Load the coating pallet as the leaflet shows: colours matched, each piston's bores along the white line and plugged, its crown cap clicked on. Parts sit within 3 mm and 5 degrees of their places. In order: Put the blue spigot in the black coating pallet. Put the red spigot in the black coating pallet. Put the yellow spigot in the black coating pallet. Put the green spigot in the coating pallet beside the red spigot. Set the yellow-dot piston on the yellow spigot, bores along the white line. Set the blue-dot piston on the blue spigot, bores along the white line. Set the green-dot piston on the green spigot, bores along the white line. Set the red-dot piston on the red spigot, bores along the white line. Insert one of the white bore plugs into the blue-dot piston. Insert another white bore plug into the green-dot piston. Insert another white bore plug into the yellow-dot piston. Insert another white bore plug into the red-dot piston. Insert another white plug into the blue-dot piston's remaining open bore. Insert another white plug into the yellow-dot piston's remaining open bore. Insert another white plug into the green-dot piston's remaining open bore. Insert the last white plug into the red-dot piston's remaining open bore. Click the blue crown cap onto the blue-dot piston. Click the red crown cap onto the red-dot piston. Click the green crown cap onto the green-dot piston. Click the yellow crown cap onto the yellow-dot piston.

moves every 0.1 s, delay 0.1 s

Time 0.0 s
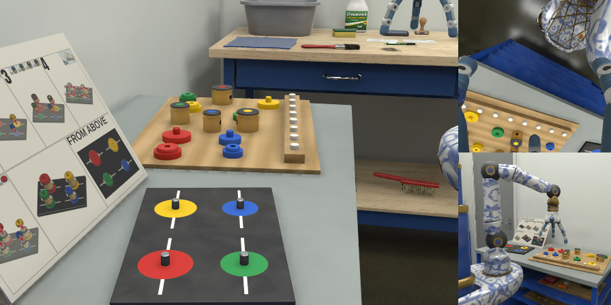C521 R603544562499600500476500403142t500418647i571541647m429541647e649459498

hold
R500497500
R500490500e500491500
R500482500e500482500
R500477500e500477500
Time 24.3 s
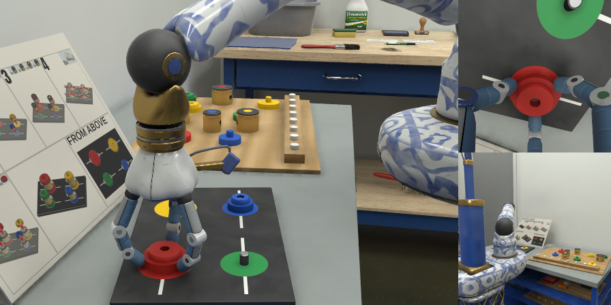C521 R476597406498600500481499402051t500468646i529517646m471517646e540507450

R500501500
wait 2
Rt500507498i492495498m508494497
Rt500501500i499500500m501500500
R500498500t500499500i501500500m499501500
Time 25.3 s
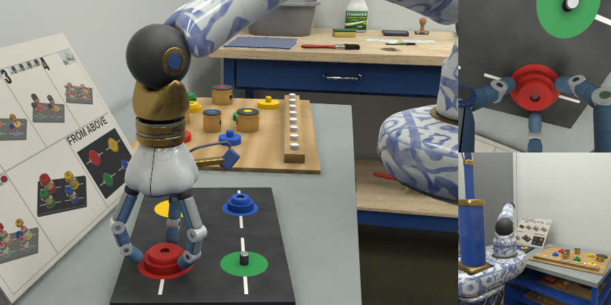C521 R476594405498600500481499402056t500465646i531518646m469518647e540506450

R499451514i505503500
R498453533
R498464551500500500500m498501500
R498477563
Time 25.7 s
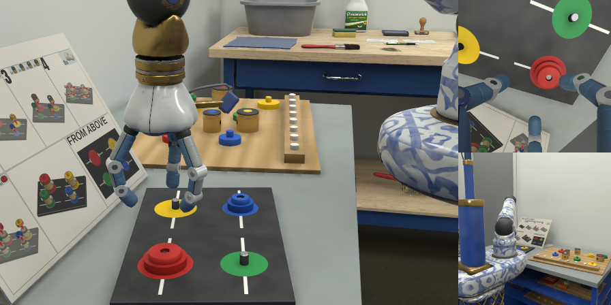C521 R476577415498600500481500402068t500458646i536521646m464521646e543494455

R498488567501500500500
R497496570
R497499569501500500500
R497501570
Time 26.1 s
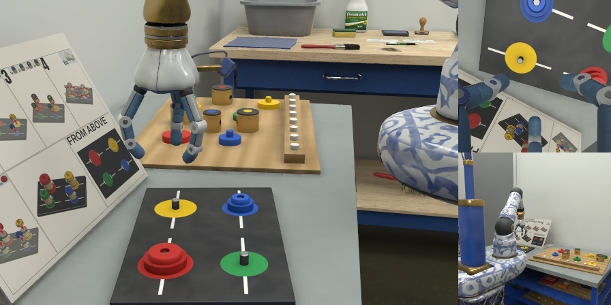C521 R475572443497600500481500402069t500457646i536521646m463521646e546481471

R498502569501500500500
R497504569e503493527
R497504569
R497505568
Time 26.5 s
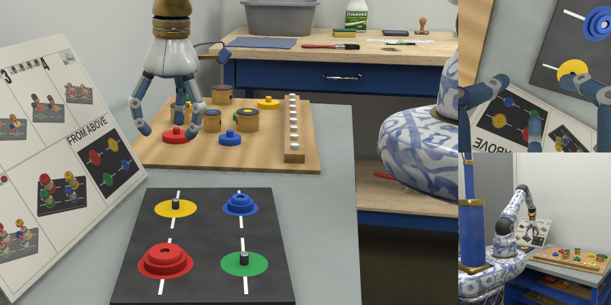C521 R473573472497600501481500402069t500457646i536521646m463521646e548476484

R497506569
R497507569
R497507569501500501500
R497506569
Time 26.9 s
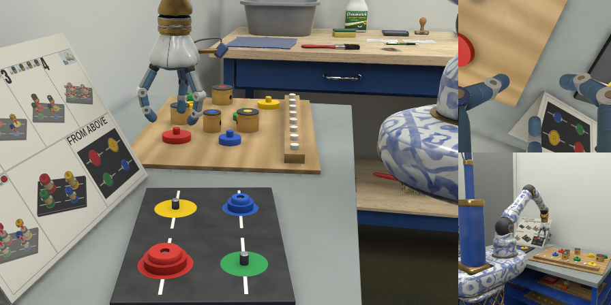C521 R472576501497600501481501402069t500457646i536521646m463521646e547477497

R498506569
R497508569
R496508568
R497508568
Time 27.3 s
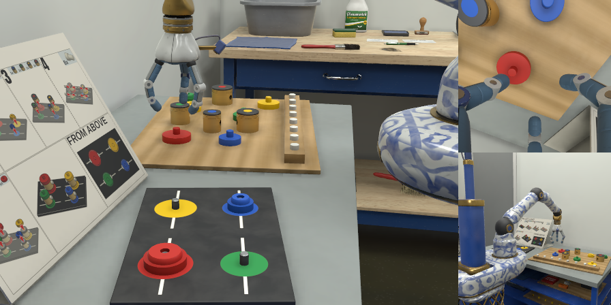C521 R471579530496600502481501402069t500457646i536521646m463521646e546483511

R497508568501501501500
R497508566
R497508560
R498507547
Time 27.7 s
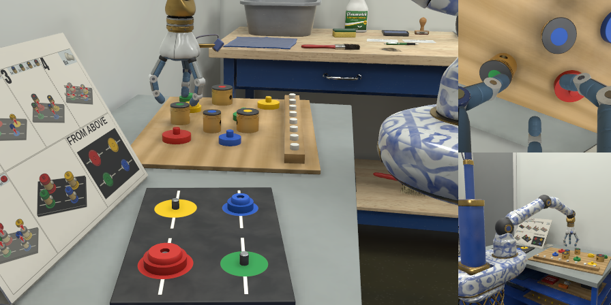C521 R469582558496600502480501402069t500457646i536521646m463521646e544495524

R499505534
R499502518
hold
hold
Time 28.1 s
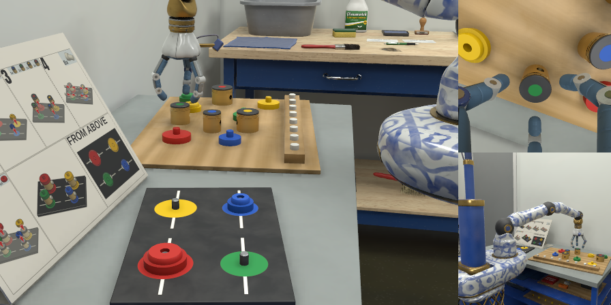C521 R469584571496600502480501402069t500457646i536521646m463521646e543507531

hold
B500499500
B500492500
B501480500
